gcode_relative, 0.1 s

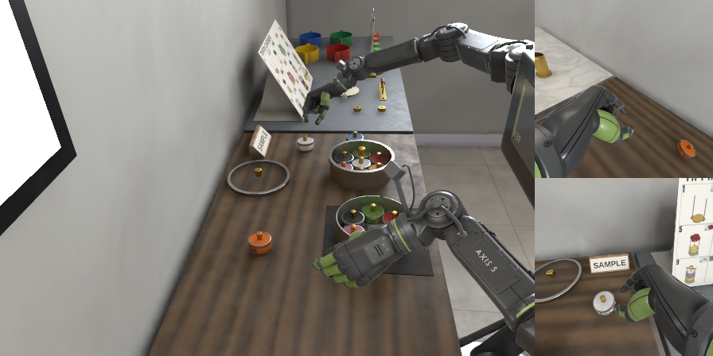R 558 -534 82, 25 55 -80, 90 -43 -1, 13, tips 15 27 124, 15 67 126, 6 43 74, -10 40 66, -22 39 59. L 491 238 187, 61 -46 -64, -61 -79 -1, 13, tips 15 -27 124, 15 -66 125, 7 -44 74, -10 -40 66, -21 -39 60. Base. Camera 466 875 778, 15 -83 -54, -99 -13 -7

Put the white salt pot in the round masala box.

T1 G91 G1 X4.6 Y9.9 Z-6.2
T2 G91 G1 X0.0 Y0.0 Z0.0 A0.0 B0.0 C0.0 S13.4
